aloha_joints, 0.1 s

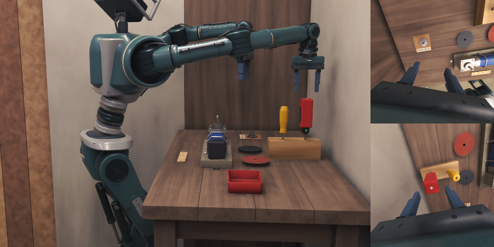R joints 103 31 -100 37 -81 97 -55, 618 -364 263, 1 1 -100, -87 49 -1, 62. L joints 107 -3 -100 43 110 -95 -6, 568 -7 283, 0 0 -100, -78 -62 0, 62. Torso joints 434. Base. Camera -496 -1704 448, 41 89 -18, 91 -42 0
[1.871, -0.052, -1.750, 0.754, 1.918, -1.657, -0.108, 0.57, 1.802, 0.549, -1.739, 0.651, -1.408, 1.689, -0.964, 0.56, 0.434, 0.000, 0.000, 0.000]

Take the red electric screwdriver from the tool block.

[1.871, -0.052, -1.750, 0.754, 1.918, -1.657, -0.108, 0.57, 1.735, 0.570, -1.743, 0.689, -1.419, 1.619, -0.948, 0.56, 0.434, 0.000, 0.000, 0.000]
